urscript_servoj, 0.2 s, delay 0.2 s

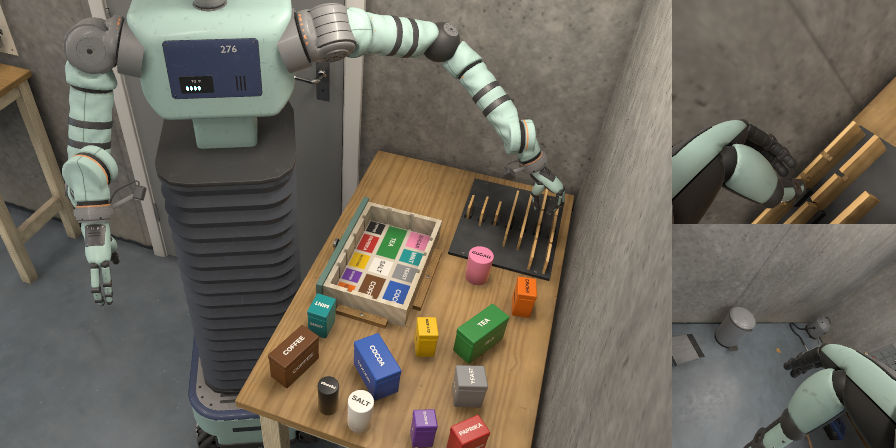R joints 18 13 -9 125 53 -129 66, 426 -192 265, 0 0 -100, 100 0 0, 81, tips 13 -10 103, 18 89 104, 3 90 105. L joints -42 67 14 77 57 -37 64, 133 753 121, 0 0 -100, -44 -90 0, 14, tips 13 -26 104, 18 -52 105, 4 -53 106. Torso joints 410. Base. Camera 1251 149 1136, -73 6 -68, 8 100 1
servoj([0.3123, 0.2325, -0.1604, 2.1788, 0.9325, -2.2574, 1.1528]) # right
rq_move(0) # right
set_thumb([0.013, -0.010, 0.103]) # right
set_index([0.018, 0.089, 0.104]) # right
set_middle([0.003, 0.090, 0.105]) # right
servoj([-0.7380, 1.1613, 0.2435, 1.3447, 0.9971, -0.6409, 1.1099]) # left
rq_move(212) # left
set_thumb([0.013, -0.026, 0.104]) # left
set_index([0.018, -0.052, 0.105]) # left
set_middle([0.004, -0.053, 0.106]) # left
set_torso([0.410])
set_base([0.000, 0.000, 0.0000])

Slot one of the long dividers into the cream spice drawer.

servoj([0.3118, 0.2334, -0.1589, 2.1792, 0.9336, -2.2571, 1.1520]) # right
servoj([-0.4615, 1.1379, 0.0335, 0.8371, 1.4717, -0.4323, 0.4240]) # left
rq_move(210) # left
set_thumb([0.013, -0.026, 0.105]) # left
set_index([0.018, -0.053, 0.105]) # left
set_middle([0.004, -0.052, 0.105]) # left
set_base([0.000, 0.000, -0.0005])
